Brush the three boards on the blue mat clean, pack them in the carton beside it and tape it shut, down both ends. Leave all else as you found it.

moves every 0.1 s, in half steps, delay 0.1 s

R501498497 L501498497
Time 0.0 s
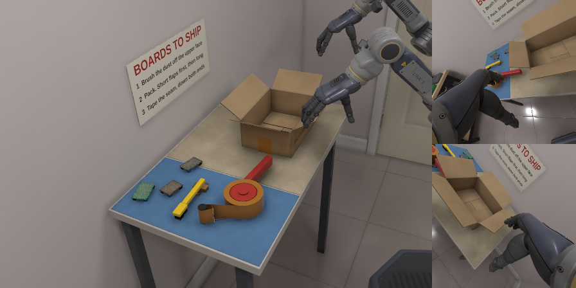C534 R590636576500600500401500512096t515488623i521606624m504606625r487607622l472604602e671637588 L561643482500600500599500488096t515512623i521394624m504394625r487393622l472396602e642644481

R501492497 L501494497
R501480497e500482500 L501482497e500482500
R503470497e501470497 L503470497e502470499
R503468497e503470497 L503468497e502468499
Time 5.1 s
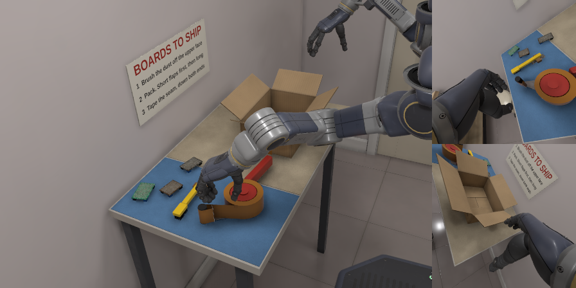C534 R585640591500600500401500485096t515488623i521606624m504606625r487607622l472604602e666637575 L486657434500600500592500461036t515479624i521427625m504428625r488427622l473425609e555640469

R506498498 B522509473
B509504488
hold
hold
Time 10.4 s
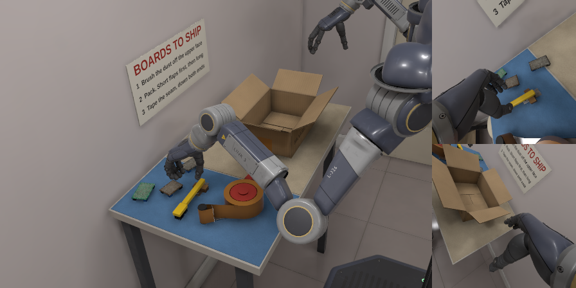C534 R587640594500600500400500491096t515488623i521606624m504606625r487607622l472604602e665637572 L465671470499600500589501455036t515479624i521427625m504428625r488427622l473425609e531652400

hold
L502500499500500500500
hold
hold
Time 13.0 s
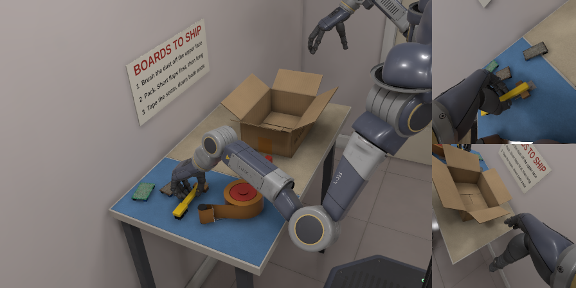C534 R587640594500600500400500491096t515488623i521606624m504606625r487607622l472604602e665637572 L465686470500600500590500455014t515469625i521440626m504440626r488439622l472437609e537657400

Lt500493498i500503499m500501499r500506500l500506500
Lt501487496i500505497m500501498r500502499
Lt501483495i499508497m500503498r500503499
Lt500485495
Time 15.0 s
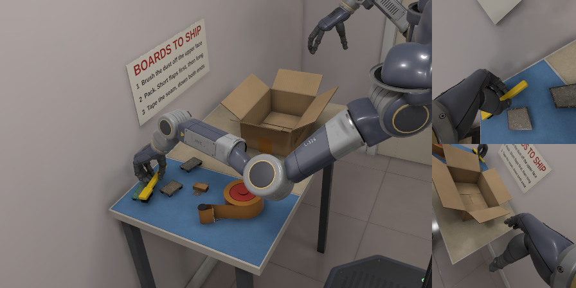C534 R587640595500600500400500491096t515488623i521606624m504606625r487607622l472604602e665637572 L436684487501600500592499460011t516468624i520441626m504442625r488443622l472445609e516639421

L458500537
L496500557
L516500566
L526498563
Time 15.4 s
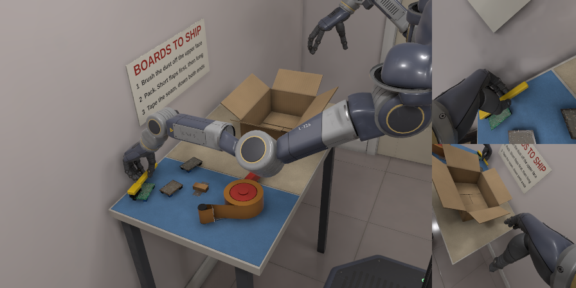C534 R586640595500600500400500491096t515488623i521606624m504606625r487607622l472604602e665637572 L428685495501600500592499460011t515468624i520441626m504442625r488443621l472445609e513631434

L542496538m501501499r500500501
L560498507e508534452
L548502467
L517500442500500500500t501485495i500508497r500503499
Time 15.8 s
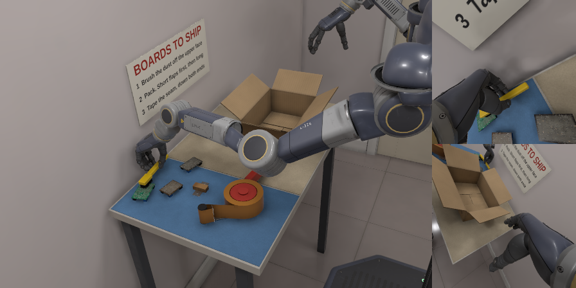C534 R587640595500600500400500491096t515488623i521606624m504606625r487607622l472604602e665637572 L437685503500600500592500460011t514468624i520442626m504442625r487442622l472445609e514635433

L492498428
L483500427
L465500453
L441500490
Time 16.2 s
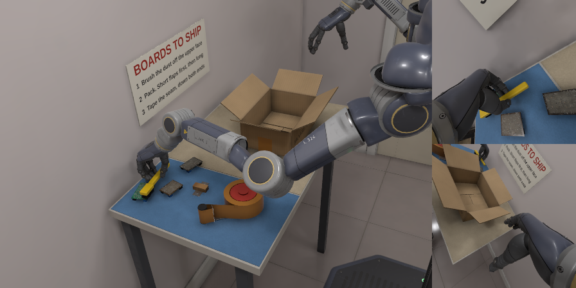C534 R587640594500600500400500491096t515488623i521606624m504606625r487607622l472604602e665637572 L437684489499600500592500460011t515468624i521441626m504441625r487442622l472445609e516639422

L457498522
L511498545
L551498556
L562498558e507512508
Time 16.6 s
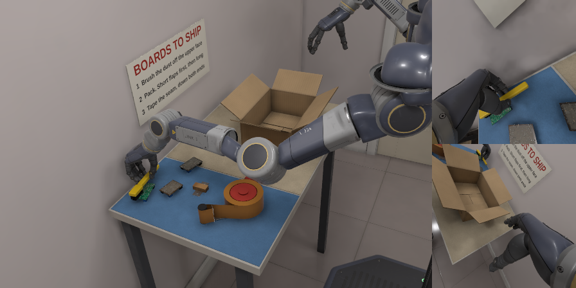C534 R586640595500600500400500491096t515488623i521606624m504606625r487607622l472604602e665637572 L431685493500600500592500460011t515468624i521441626m504442625r487443622l472445609e514634429

L532498546
L477500530
L448500511
L474498471
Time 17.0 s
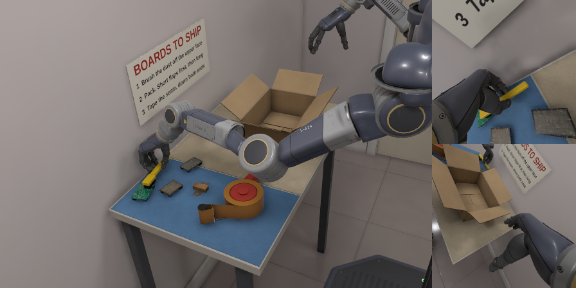C534 R587640594500600500400500491096t515488623i521606624m504606625r487607622l472604602e665637572 L436685503500600499592500460011t515468624i521441626m504442625r487443622l472445609e514633435

L509498433
L523500412
L516498423
L478498465
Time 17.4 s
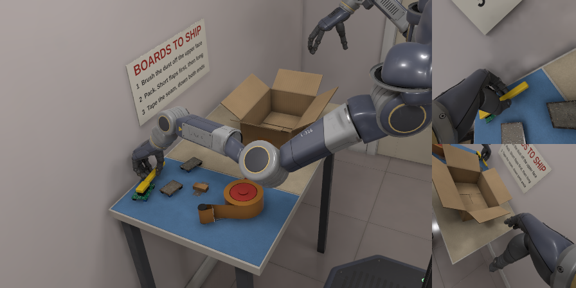C534 R587640595500600500400500491096t515488623i521606624m504606625r487607622l472604602e665637572 L435685492500600500592500460011t515468624i521442626m504442625r487443622l472445609e515637426

L445500508
L463500544
L499498560
L518496566
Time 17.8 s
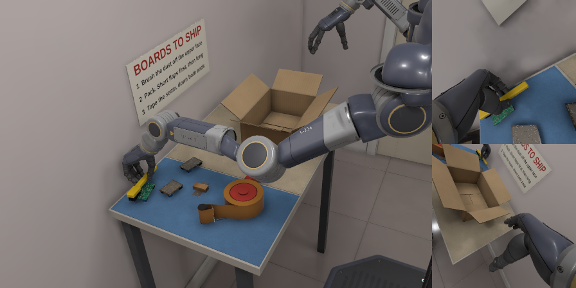C534 R586640595500600500400500491096t515488623i521606624m504606625r487607622l472604602e665637572 L428685492500600500592500460011t515468624i521441626m504442625r487443622l472445609e513632431

L525496561
L544496537e503510497
L562498505
L547502465
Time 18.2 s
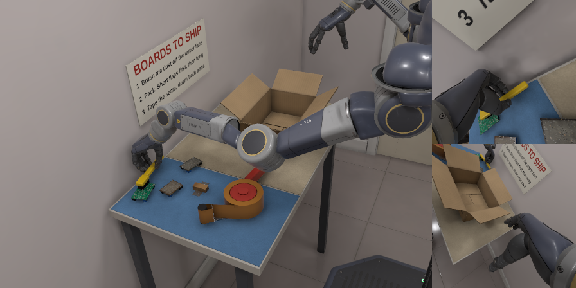C534 R587640594500600500400500491096t515488623i521606624m504606625r487607622l472604602e665637572 L434684503499600500592501460011t515468624i521442626m504442625r487443622l472445609e514632437

L514498441
L490498427
L483500427
L487500449
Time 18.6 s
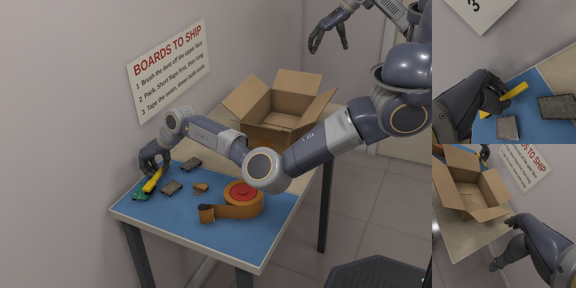C534 R587640594500600500400500491096t515488623i521606624m504606625r487607622l472604602e665637572 L438685493499600500592500460011t515468624i521442626m504442625r487443622l472445609e516638424

Li500509497r500503499
hold
hold
L503484501
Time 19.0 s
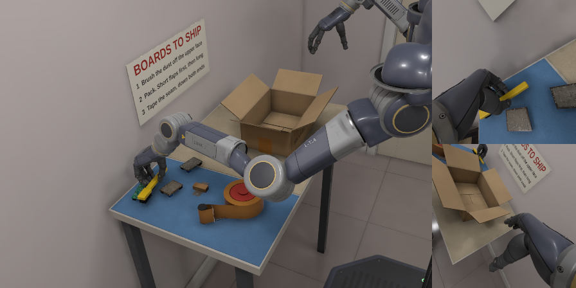C534 R587640594500600500400500491096t515488623i521606624m504606625r487607622l472604602e665637572 L436685487500600500592500460011t515468624i521442626m504442625r487443622l472445609e516639420

L509474507500498500500
L528476530500494500500e495492510
L548486555500492500500e498496522
L558492570500490500500e502502533
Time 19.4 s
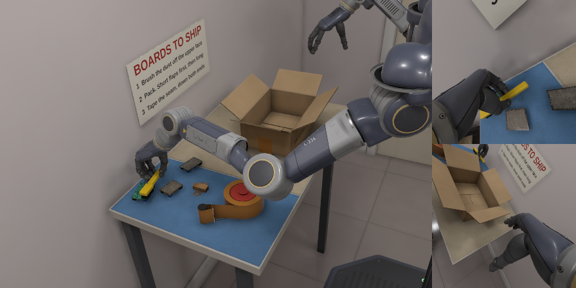C534 R587640594500600500400500491096t515488623i521606624m504606625r487607622l472604602e665637572 L439681490500600500593500462011t515468624i521442626m504442625r487443622l472445609e516638421

L564496574500488500500e504504544
L564498574500488500500e504502550
L563500572500488500500e505498554
L559504566500490500500e506498551
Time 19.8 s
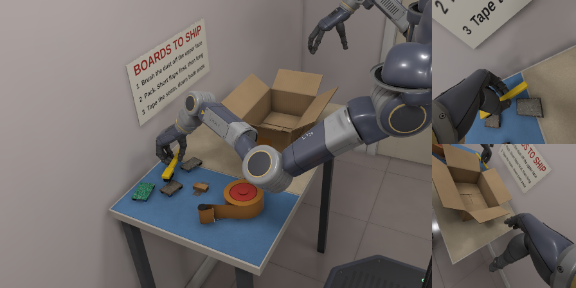C534 R587640595500600500400500491096t515488623i521606624m504606625r487607622l472604602e665637572 L452680506500600500595500470011t515468624i521442626m504442625r487443622l472445609e516639429

L548508555500492500500
L529518532500494500500
L507522514
L480516520
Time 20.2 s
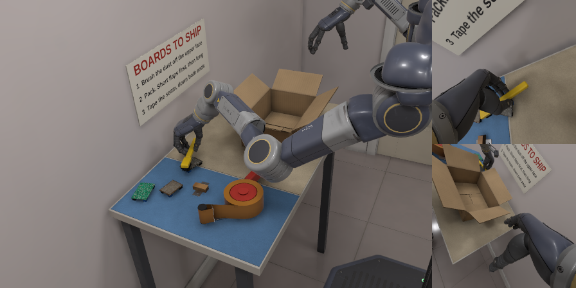C534 R587640595500600500400500491096t515488623i521606624m504606625r487607622l472604602e665637572 L462683518500600499597500476011t515468624i521442626m504442625r487443622l472445609e518639438

L465504537t500486496r501504498
L492498546
L526498546
L543498541r501502499
